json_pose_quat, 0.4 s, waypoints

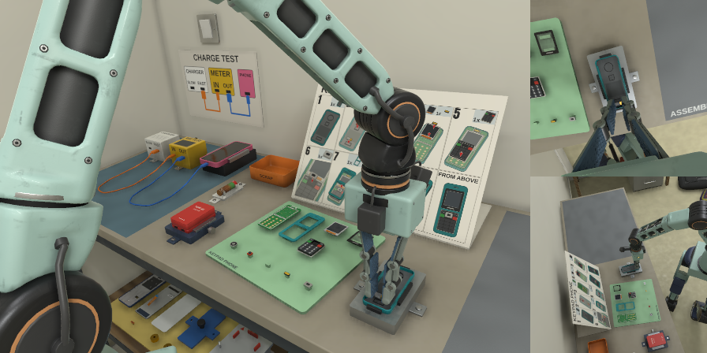R 154 -416 57, 0 0 -100, -80 -60 0, 14. Camera -275 -157 493, 88 -19 -43, -26 -96 -9
{"arm": {"position": [0.154, -0.416, 0.057], "rotation": [0.002, -0.893, 0.449, 0.001], "gripper": 0.014}}

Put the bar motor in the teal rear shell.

{"arm": {"position": [0.155, -0.416, 0.047], "gripper": 0.025}}
